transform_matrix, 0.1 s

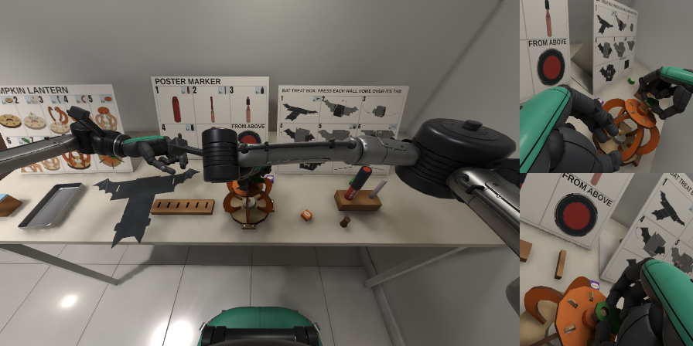R 439 25 138, 7 -4 -100, 94 -34 8, 8, tips 18 30 106, 18 63 109, 6 44 67, -10 40 60, -21 38 54. L 460 218 164, -58 -70 -41, -77 64 -2, 15, tips 15 -32 124, 24 -62 125, 7 -62 125, -10 -40 66, -22 -39 60. Base. Head 0 40. Camera 143 0 486, 68 0 -74, 0 -100 0
right matrix: 0.345 0.936 0.070 0.439 0.939 -0.343 -0.038 0.025 -0.011 0.078 -0.997 0.138; gripper: 0.008; thumb: 0.018 0.030 0.106; index: 0.018 0.063 0.109; middle: 0.006 0.044 0.067; ring: -0.010 0.040 0.060; little: -0.021 0.038 0.054
left matrix: -0.275 -0.769 -0.577 0.460 -0.307 0.639 -0.705 0.218 0.911 -0.016 -0.412 0.164; gripper: 0.015; thumb: 0.015 -0.032 0.124; index: 0.024 -0.062 0.125; middle: 0.007 -0.062 0.125; ring: -0.010 -0.040 0.066; little: -0.022 -0.039 0.060
base: 0.000 0.000 0.000
head: 0.000 0.693

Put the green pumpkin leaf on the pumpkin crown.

right matrix: 0.340 0.938 0.066 0.439 0.940 -0.338 -0.036 0.026 -0.011 0.075 -0.997 0.134; gripper: 0.000; thumb: 0.017 0.032 0.105; index: 0.018 0.058 0.107; ring: -0.010 0.040 0.059; little: -0.020 0.038 0.054
left matrix: -0.275 -0.769 -0.578 0.460 -0.308 0.640 -0.705 0.218 0.911 -0.016 -0.412 0.164; little: -0.021 -0.038 0.059
head: 0.002 0.692
